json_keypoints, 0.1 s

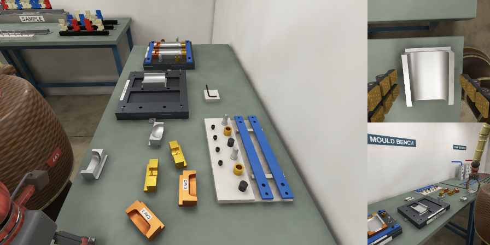R 383 -264 43, 0 0 -100, -99 -12 0, 104. Camera 629 -334 481, -7 74 -67, 100 9 -1
{"arm": {"points": [383.9, -264.1, 163.1, 445.1, -256.0, 42.8, 321.6, -271.4, 43.4]}}

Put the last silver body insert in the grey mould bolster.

{"arm": {"points": [384.4, -264.3, 153.0, 425.3, -258.7, 32.7, 341.5, -269.1, 33.3]}}
